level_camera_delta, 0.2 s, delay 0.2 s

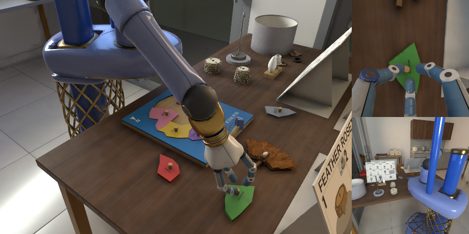R 151 551 486, 41 91 -5, 33 -21 -92, 23, tips 0 -20 147, 17 10 147, -17 10 147. Base. Camera 602, 0 58 81, 100 0 0

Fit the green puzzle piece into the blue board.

R501521500500500500492t500506500i496497500m504498500 B500500500
